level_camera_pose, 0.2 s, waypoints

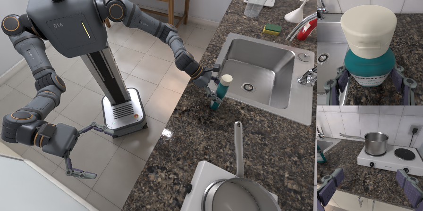R -172 420 93, 91 33 -24, -25 0 -97, 106. L 249 592 396, 74 57 -35, -42 -1 -91, 74. Camera 692, -5 86 50, 100 6 0
R457605273591533476475500403106 L562648349574557465458499409074

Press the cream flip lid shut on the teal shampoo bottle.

L562648349574557465458499409099
